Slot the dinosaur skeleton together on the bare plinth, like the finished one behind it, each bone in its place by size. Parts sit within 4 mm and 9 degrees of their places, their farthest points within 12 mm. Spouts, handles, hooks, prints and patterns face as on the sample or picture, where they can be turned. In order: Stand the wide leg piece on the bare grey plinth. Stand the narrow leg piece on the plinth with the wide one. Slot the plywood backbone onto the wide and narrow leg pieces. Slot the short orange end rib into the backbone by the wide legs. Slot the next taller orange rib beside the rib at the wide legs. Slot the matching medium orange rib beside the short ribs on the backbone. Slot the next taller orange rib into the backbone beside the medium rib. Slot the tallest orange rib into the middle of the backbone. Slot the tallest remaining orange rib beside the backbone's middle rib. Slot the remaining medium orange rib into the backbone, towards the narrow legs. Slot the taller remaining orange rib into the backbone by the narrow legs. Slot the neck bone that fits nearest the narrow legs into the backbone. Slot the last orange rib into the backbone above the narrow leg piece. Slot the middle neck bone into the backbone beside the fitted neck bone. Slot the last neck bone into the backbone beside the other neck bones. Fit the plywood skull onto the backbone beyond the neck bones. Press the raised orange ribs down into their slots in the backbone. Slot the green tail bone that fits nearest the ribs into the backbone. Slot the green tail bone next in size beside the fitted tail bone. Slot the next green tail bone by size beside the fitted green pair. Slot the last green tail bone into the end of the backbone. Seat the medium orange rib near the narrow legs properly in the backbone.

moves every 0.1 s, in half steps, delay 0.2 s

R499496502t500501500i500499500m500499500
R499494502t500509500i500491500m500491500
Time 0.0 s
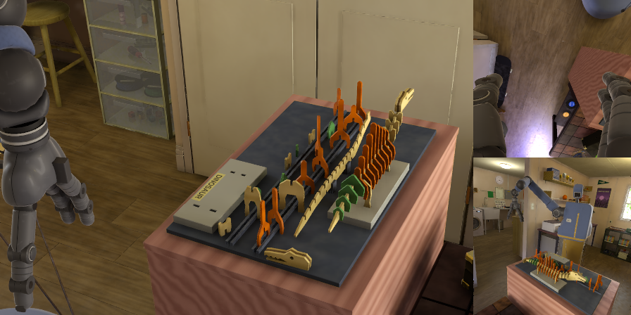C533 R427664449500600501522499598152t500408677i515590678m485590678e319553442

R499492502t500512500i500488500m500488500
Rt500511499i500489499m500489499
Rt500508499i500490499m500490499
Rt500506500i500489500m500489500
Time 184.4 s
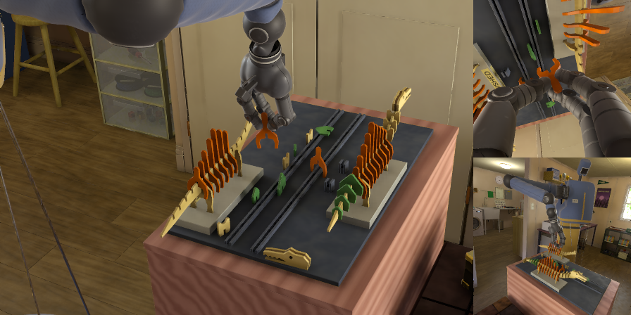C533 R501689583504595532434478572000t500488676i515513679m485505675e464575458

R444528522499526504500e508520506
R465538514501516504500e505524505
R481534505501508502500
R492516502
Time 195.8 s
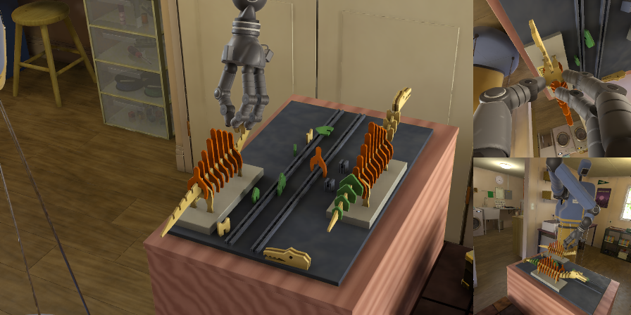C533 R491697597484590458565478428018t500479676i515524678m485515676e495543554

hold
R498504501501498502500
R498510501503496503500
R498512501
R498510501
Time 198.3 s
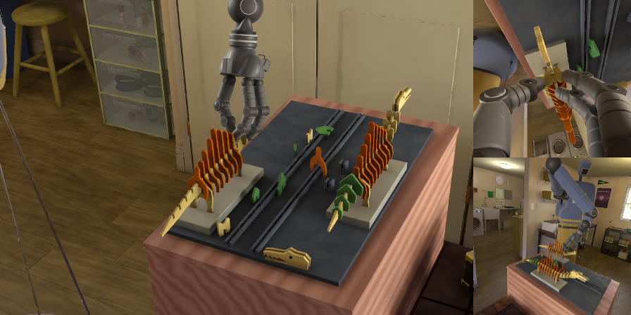C533 R491704597489592462568479430018t500479676i515524678m485515676e496548551

Re504520491
hold
hold
Rt500505499i500492498
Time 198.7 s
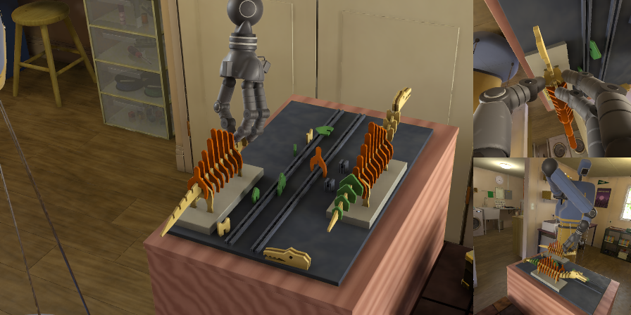C533 R491705597489592463568480430018t500479676i515524678m485515676e497552548

Rt500501500i500497499
Rt500499500i500501500m500501500
R496498501t500498500i500502500m500502500
Rt500497500i500503500m500504500
Rt500497500i500503500m500504500
Rt500497500m500504501
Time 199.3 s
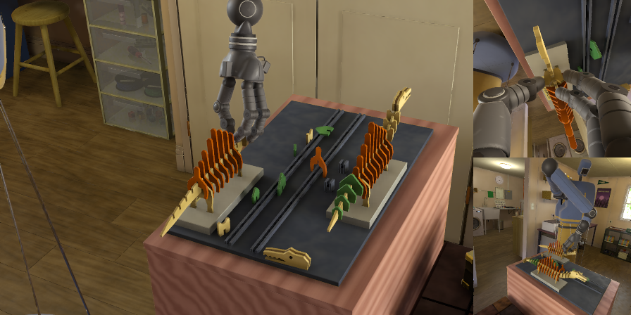C533 R491705597489592463568480430023t500476677i515526678m485517676e497552548

Ri500499500m500505501
Rt500498500i500498500m500505501
Rm500504501
Rm500503501
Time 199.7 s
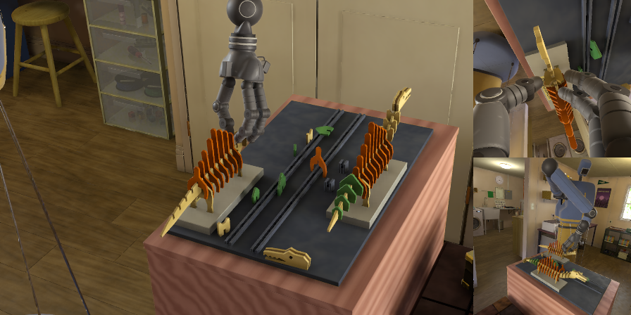C533 R491705597489592463568480430029t500473677i515527678m485523677e497552548

hold
R498494501
R499488502498502501500
R499480502498504501500
R502468501500510500500
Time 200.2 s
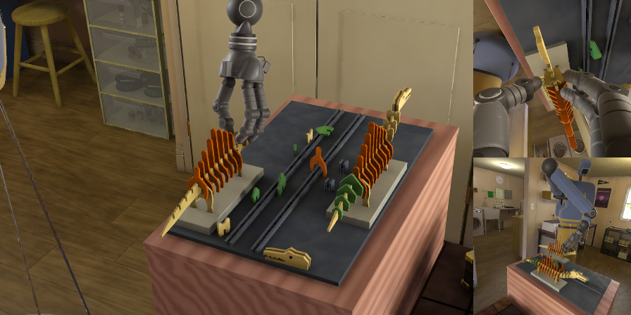C533 R491704596489592463568480430031t500473677i515526678m485525678e497551548

R506458500500518500500t500504500i500496500m500497500
R512464499498530501500t500505500i500495500m500496500
R518478497496542501500i500495500m500496500
R522490498496552501500t500503499i500498500m500498500
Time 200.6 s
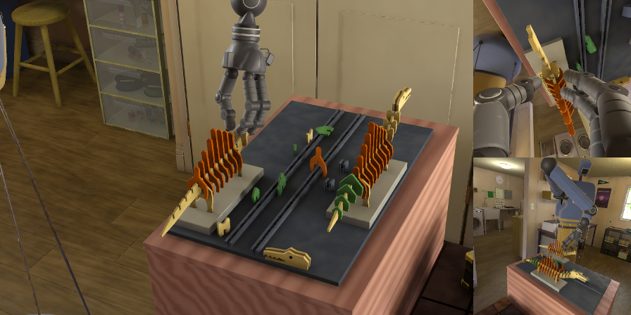C533 R492697597485592464560480423027t500475677i515524678m485524678e496548543

R526496497496556501500t500501500i500499500m500499500
R526496497496558501500i500499500
R524498495496560501500e501530458
R524498495499560502500e499530451
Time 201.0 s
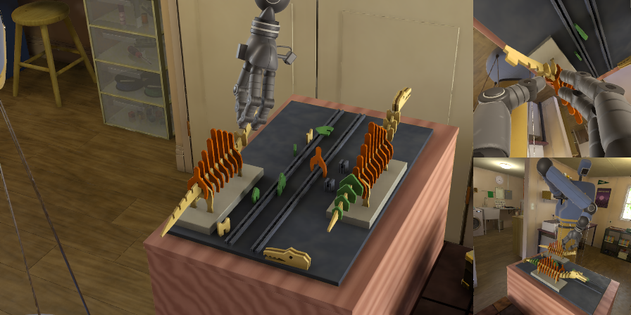C533 R498696596471591470526478406021t500478676i515521678m485521678e496553535

R524496497499560502500
R524498495499558502500
R523500494499558502500
R525496493499560502500
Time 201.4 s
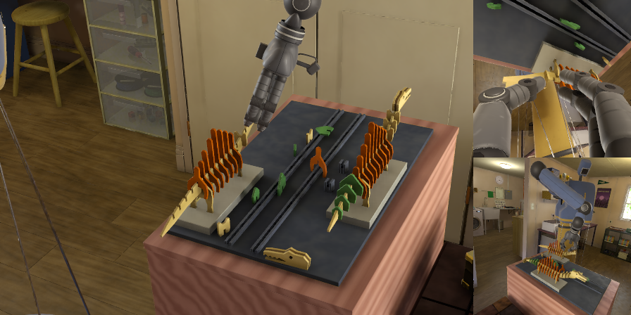C533 R503696595459590485482476405020t500478677i515520678m485521678e495560523

R524498495499560502500
R522498496501558504500
R521498494501558504500
R523496494501560502500e474536422
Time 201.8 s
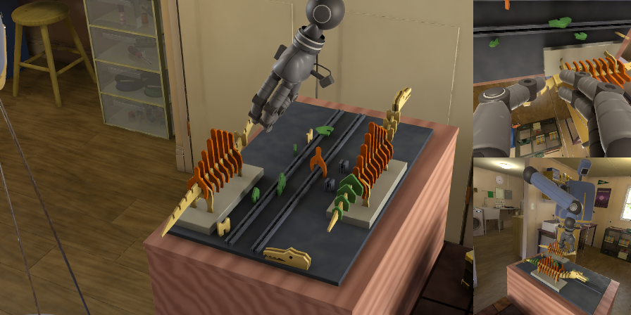C533 R509696595454589504442473423020t500478677i515520678m485521678e492568507

R521498494502560501500e468536424
R520496497502558501500
R519498495503560503500
R522498496502560501500
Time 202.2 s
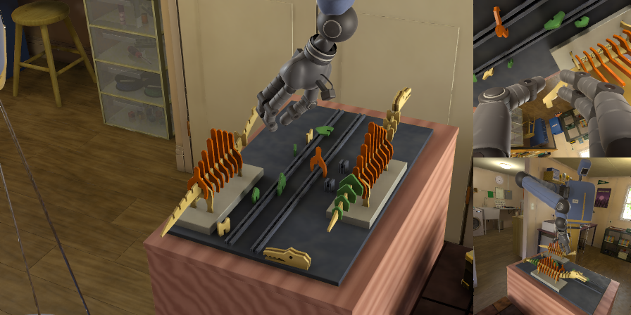C533 R515696594458588525415472456020t500478677i515520678m485521678e486576490

R520498497504560501500
R520498497504560501500
R519498495504560501500
R518496497504560501500e458524441
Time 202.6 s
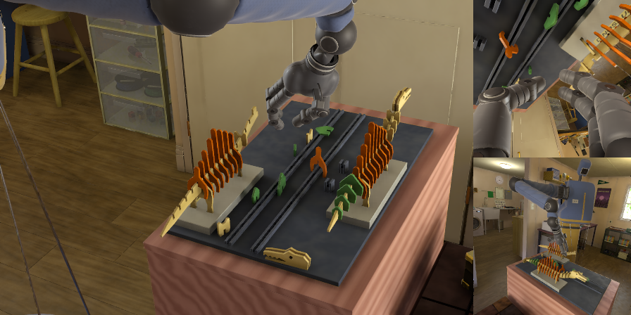C533 R520696593472586542404470498020t500478677i515520678m485521678e477584473

R518498497504560501500
R518496499504560499500
R518498499504560499500
R518498499506560498500
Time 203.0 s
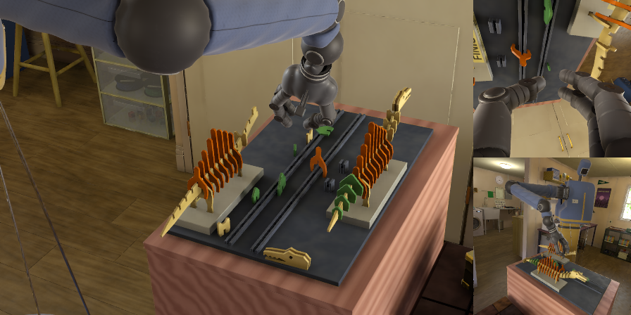C533 R526696592493585552414469540020t500478677i515520678m485521678e468589462

R516500500505558496500
R516500500503558497500e482512482
R517500501503556497500
R515512502503548497500
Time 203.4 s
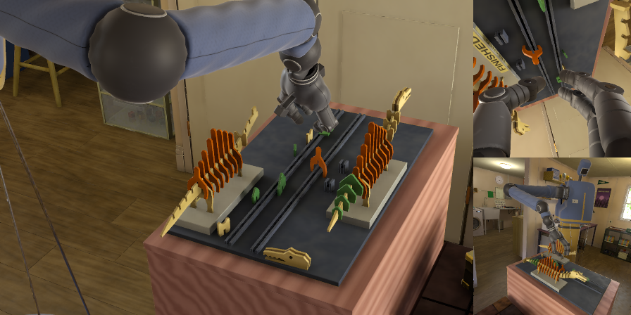C533 R531696592518584552439468573020t500478677i515520678m485521678e463593456

R509526502501536498500
R505538503501524498500
R502544501502514499500
R500536500500508500500
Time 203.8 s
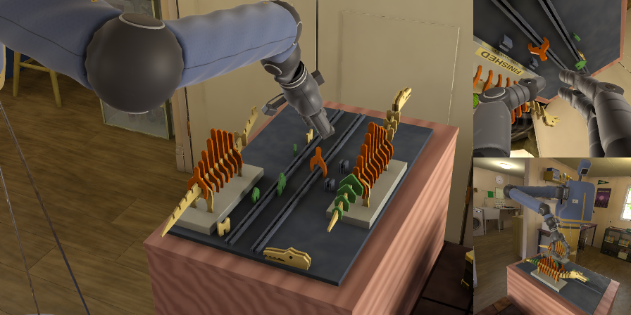C533 R535700592535582545466467588020t500478677i515520678m485521678e463598457

R496520501
R497506503
hold
hold
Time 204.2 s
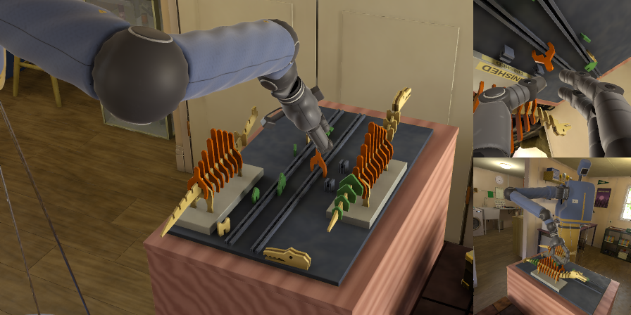C533 R535707591537583543471466589020t500478677i515520678m485521678e463601458

hold
R496500501
R496506501e499500498
R497512503e502500501
R499518502499500498500
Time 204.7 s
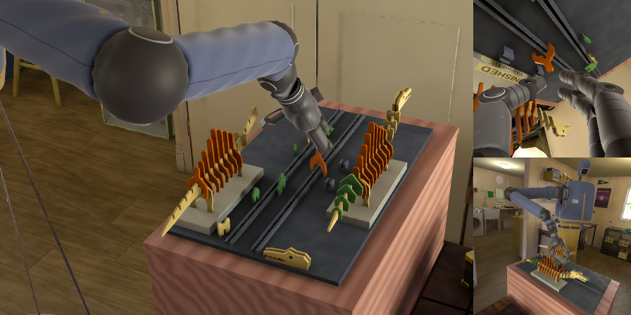C533 R535708591537582543471466589020t500478677i515520678m485521678e464601458

R498522501
R498520501
R496514501
R497508503
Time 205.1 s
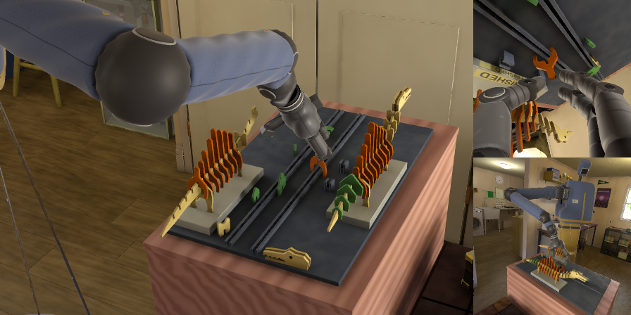C533 R535712592537582543470467589020t500478677i515520678m485521678e464602459

hold
hold
hold
hold
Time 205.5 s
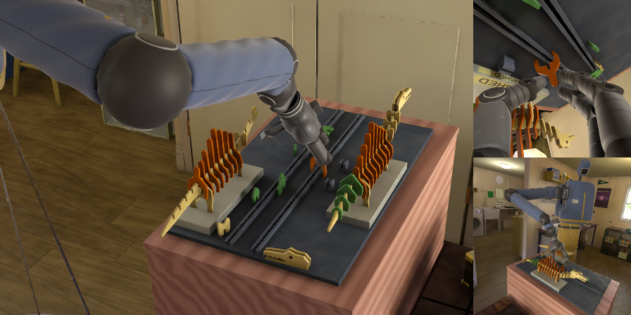C533 R535715592537582543470467589020t500478677i515520678m485521678e464603460

hold
Rt500504500i500496500m500497500
Rt500505500i500495500m500496500
Rt500505500i500495500m500496500
Rt500505500i500495500m500496500
Rt500505500i500495500m500496500
Rt500505500i500495500m500496500
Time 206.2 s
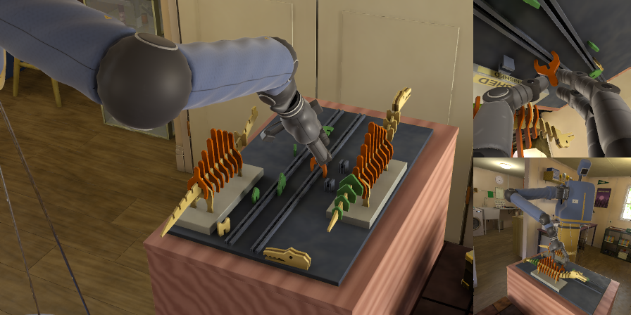C533 R535714592537582543470467589009t500484677i515515678m485517678e464603460

Rt500500499i500500499m500496500
Rt500499499i500500499m500496500
Rm500496500
Rm500496500
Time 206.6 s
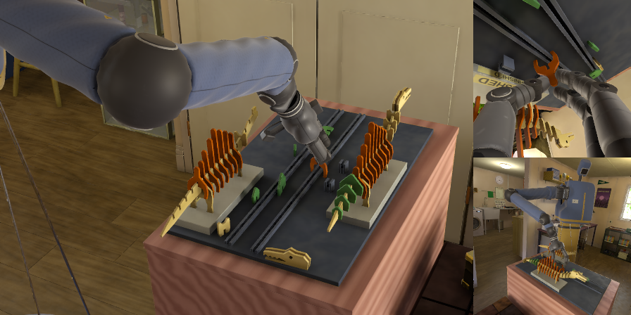C533 R535714592537582543470467589006t500485676i515514678m485512678e464603460

Rm500501500
Rt500503499i500497499m500499499
Rt500507498i500495498m500497498
Rt500508497i500493498m500495498
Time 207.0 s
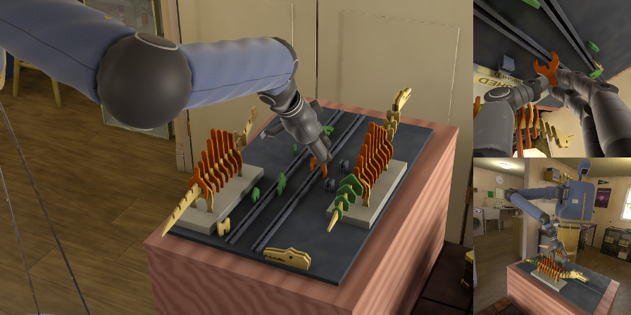C533 R535714592537582543470467589005t500485676i515514678m485510678e464603460

hold
Ri500492497m500497499
hold
hold
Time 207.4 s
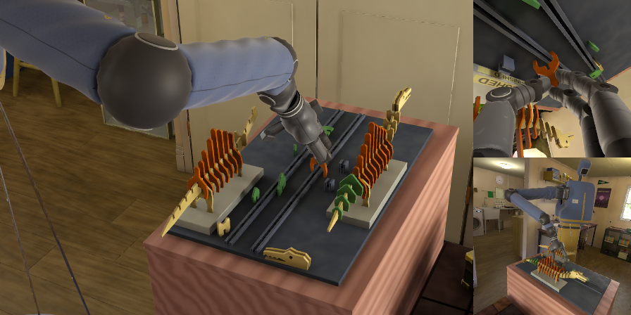C533 R535714592537582543470467589000t500488675i515514678m485505676e464603460

R498490501
R496480501500498500500
R490464501
R484448500500498500500
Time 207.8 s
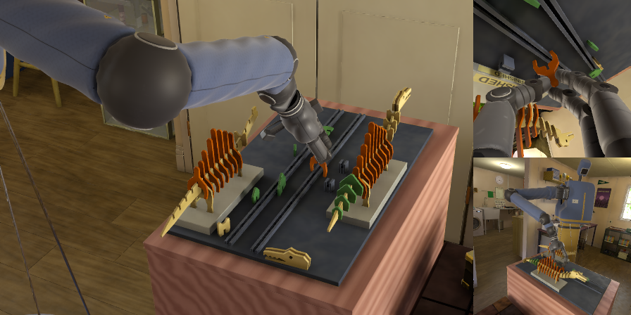C533 R535713592537582543470466589000t500488675i515514678m485505675e464603459

R469430500500494500500
R451420501500490500500e480460472
R433418504500486500500e475462470
R418428504499484502500e472470466
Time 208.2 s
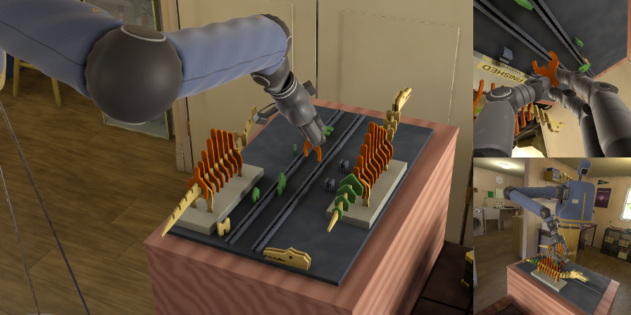C533 R529699591535582545466466588000t500488675i515514678m485504675e461596454

R409444503499482502500e468480467
R405460502501480502500e464484467
R407478503501480502500
R410496505499480502500
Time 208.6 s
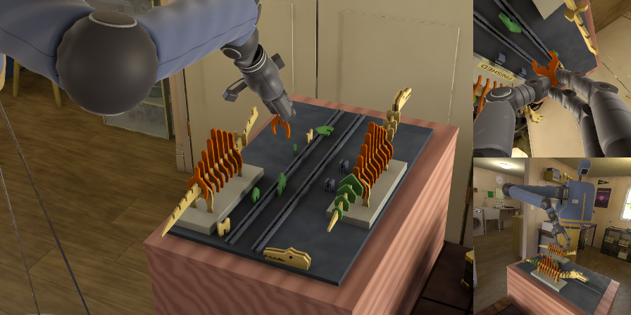C533 R510686592529582549455466583000t500488675i515514678m485504675e454591448

R424514503499484502500
R442530502501488502500
R461540503500490500500
R476544503500494500500
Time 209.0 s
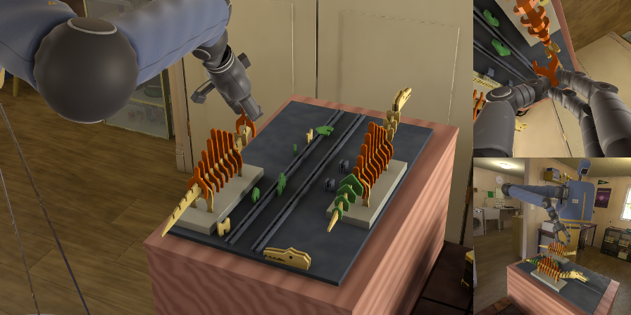C533 R493689592522583552446466577000t500488675i515514678m485504675e450592444

R490534501
R496520501
R496508501
hold
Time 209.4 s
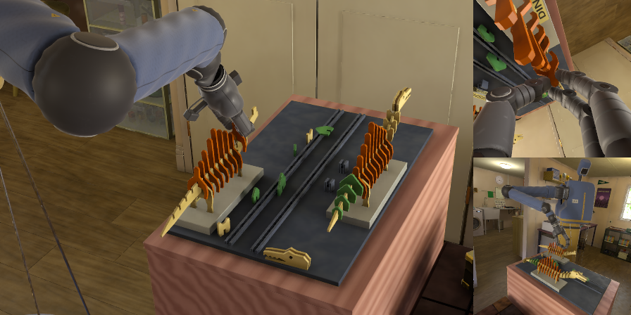C533 R491697592521582552444466576000t500488675i515514678m485504675e449596444

hold
hold
R498500501503500503500
R498504501505500505500
R498506501
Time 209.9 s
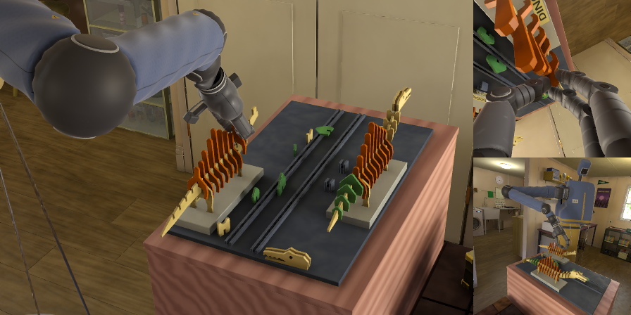C533 R491697592521582553444466575000t500488675i515514678m485504675e449596444

R498508501
R498508501
R499508502
R498510501e499496496
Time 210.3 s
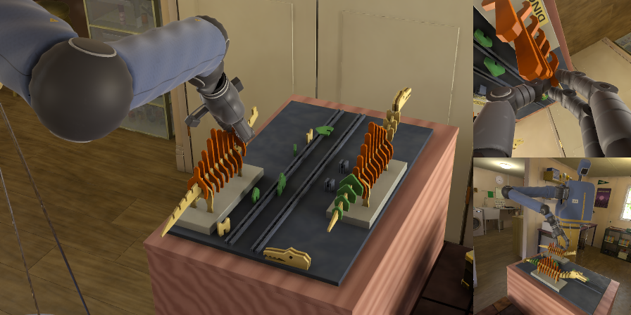C533 R491699592519582555445463575000t500488675i515514678m485504675e448597443

R496510501t500504499i500491496e499498498
R496506501
hold
hold
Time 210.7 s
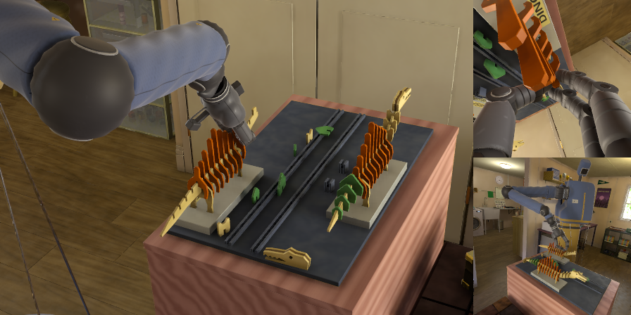C533 R491701592519581555445463575000t500489675i515514678m485504675e449597444

R496504501500498500500
R496508501
R496510501500496500500
R496508501
